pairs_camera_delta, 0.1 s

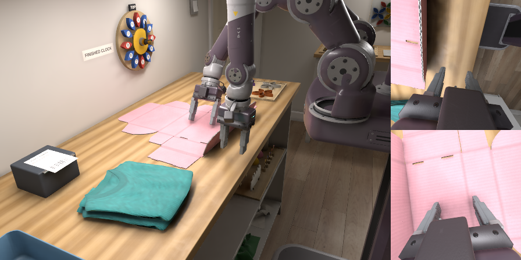R 25 -39 1168, -22 98 2, -86 -20 48, 78. L 111 46 921, -3 89 46, 85 26 -45, 50. Base. Camera 492, -3 -90 -43

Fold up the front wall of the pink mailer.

R: position x=+3 y=+11 z=+2 rotation rx=+0.2 ry=-0.3 rz=-0.2 grip=+2 | L: position x=-1 y=+0 z=+1 | base forward=+0 left=+0 turn_left=+0.0
